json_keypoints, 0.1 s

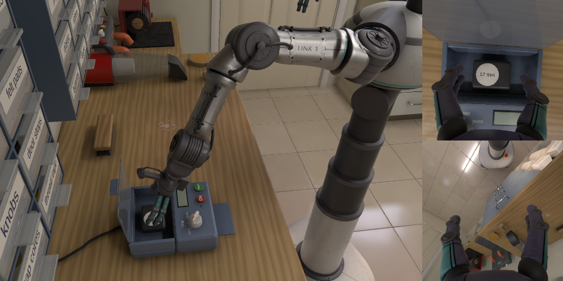R 254 -64 324, 0 0 -100, 0 100 0, 83, tips 0 -50 96, 8 49 97, -8 49 97. L 262 573 72, 34 34 -88, 70 -72 -1, 74, tips 0 43 96, 8 -42 97, -8 -42 97. Camera -146 927 697, 45 -62 -64, -80 -60 2
{"right": {"points": [253.8, -63.7, 443.5, 254.1, -115.3, 323.5, 254.1, -12.1, 323.5], "thumb": [0.0, -49.8, 96.1], "index": [7.6, 49.0, 96.9], "middle": [-7.6, 49.0, 96.9]}, "left": {"points": [221.6, 532.6, 177.8, 294.5, 539.3, 71.8, 229.1, 606.8, 72.7], "thumb": [0.0, 43.0, 96.3], "index": [7.6, -42.3, 96.5], "middle": [-7.6, -42.3, 96.6]}}

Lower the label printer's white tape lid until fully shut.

{"right": {"points": [253.7, -63.9, 443.7, 254.0, -115.5, 323.7, 254.0, -12.3, 323.7]}, "left": {"points": [225.8, 534.7, 226.6, 292.1, 548.3, 120.7, 242.6, 604.1, 123.2], "thumb": [0.0, 31.0, 96.3], "index": [7.6, -31.4, 96.5], "middle": [-7.6, -31.3, 96.6]}}
